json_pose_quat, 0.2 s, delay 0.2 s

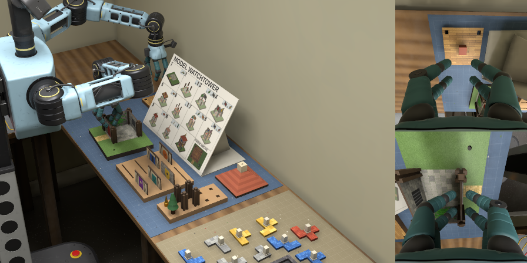R 320 84 83, -1 -1 -100, -100 -6 1, 15, tips 19 -16 131, 19 16 131, -19 16 131, -19 -16 131. L 580 255 143, 0 0 -100, 13 -99 0, 34, tips 19 25 131, 19 -25 131, -19 -25 131, -19 25 131. Base. Camera -178 -1845 1305, 34 77 -54, 91 -41 0
{"right": {"position": [0.320, 0.084, 0.083], "rotation": [0.006, 0.726, -0.687, -0.002], "gripper": 0.015, "thumb": [0.019, -0.016, 0.131], "index": [0.019, 0.016, 0.131], "middle": [-0.019, 0.016, 0.131], "ring": [-0.019, -0.016, 0.131]}, "left": {"position": [0.580, 0.255, 0.143], "rotation": [0.000, -0.998, -0.065, -0.002], "gripper": 0.034, "thumb": [0.019, 0.025, 0.131], "index": [0.019, -0.025, 0.131], "middle": [-0.019, -0.025, 0.131], "ring": [-0.019, 0.025, 0.131]}, "base": [0.000, 0.000, 0.000]}

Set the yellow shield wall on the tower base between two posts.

{"right": {"position": [0.337, 0.024, 0.115], "rotation": [0.006, 0.730, -0.684, -0.002]}, "left": {"position": [0.579, 0.255, 0.143], "rotation": [0.001, -0.998, -0.065, -0.002]}}
